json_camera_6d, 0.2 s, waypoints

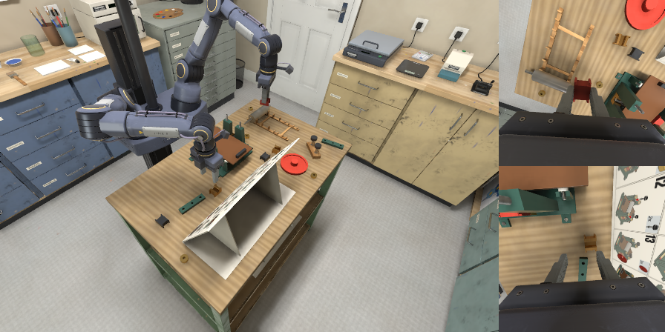R -147 33 886, -4 66 75, 79 48 -38, 52. L 71 -300 1067, -3 67 74, -33 70 -64, 28. Base. Camera 777, 4 -67 -74
{"right": {"position": [-0.147, 0.033, 0.886], "rotation": [0.613, -0.576, 0.541, 0.789, 0.479, -0.384], "gripper": 0.052}, "left": {"position": [0.071, -0.300, 1.067], "rotation": [0.943, 0.265, -0.201, -0.331, 0.696, -0.637], "gripper": 0.028}, "base": [0.000, 0.000, 0.000]}

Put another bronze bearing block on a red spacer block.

{"right": {"position": [-0.131, 0.051, 0.891], "rotation": [0.613, -0.573, 0.544, 0.790, 0.472, -0.392], "gripper": 0.052}, "left": {"position": [0.032, -0.289, 1.035], "rotation": [0.938, 0.277, -0.207, -0.344, 0.691, -0.635], "gripper": 0.019}, "base": [0.000, 0.000, 0.000]}
